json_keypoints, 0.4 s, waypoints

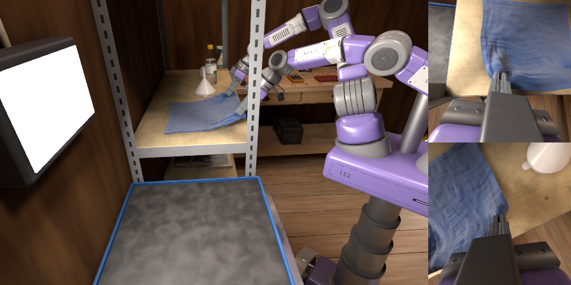R 29 -692 1158, 24 -45 -86, -89 -46 0, 5. L 177 -518 1159, 37 -50 -78, -80 -59 0, 5. Camera 896 23 1529, -63 -60 -49, -67 74 -3
{"right": {"points": [1.2, -637.5, 1261.0, 40.4, -685.8, 1157.7, 18.4, -697.3, 1157.7]}, "left": {"points": [132.7, -457.3, 1252.7, 166.7, -525.1, 1158.8, 186.7, -510.3, 1158.7]}}

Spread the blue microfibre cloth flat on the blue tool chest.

{"right": {"points": [-6.5, -624.7, 1299.1, 40.8, -670.2, 1197.8, 19.1, -684.7, 1197.5]}, "left": {"points": [104.4, -420.8, 1301.8, 125.7, -481.2, 1199.5, 146.7, -465.6, 1198.0]}}
